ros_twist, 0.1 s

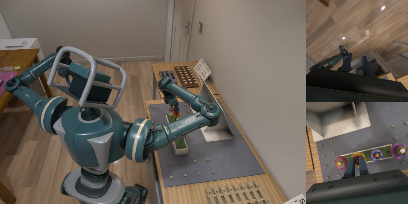R 447 -276 209, 19 -36 -91, -89 -46 0, 13. L 372 396 277, 0 0 -100, 94 -34 0, 30. Base. Camera -438 -425 1000, 72 25 -64, 34 -94 2

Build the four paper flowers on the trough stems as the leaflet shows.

right_twist: {linear: {x: 0.000, y: 0.000, z: -0.019}, angular: {x: 0.00, y: 0.00, z: 0.00}}
right_gripper: {position: 0.000}
left_twist: {linear: {x: 0.000, y: 0.000, z: 0.000}, angular: {x: 0.00, y: 0.00, z: 0.00}}
left_gripper: {position: 0.030}
cmd_vel: {linear: {x: 0.000, y: 0.000}, angular: {z: 0.00}}
